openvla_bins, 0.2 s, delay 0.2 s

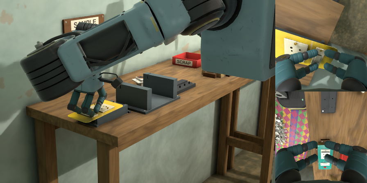R 264 -177 1501, 0 95 31, -79 -19 59, 14, tips 19 -15 109, 19 15 109, -19 15 109, -19 -15 110. L -135 66 1125, -8 92 38, -34 33 -88, 12, tips 19 14 109, 19 -14 109, -19 -14 109, -19 14 109. Base. Camera 434, 0 -95 -31

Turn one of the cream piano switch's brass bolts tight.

128 128 128 128 128 128 31 128 128 128 128 128 128 128 128 128 128 128 128 128 128 128 128 128 128 28 128 128 128 128 128 128 128 128 128 128 128 128 128 128 128
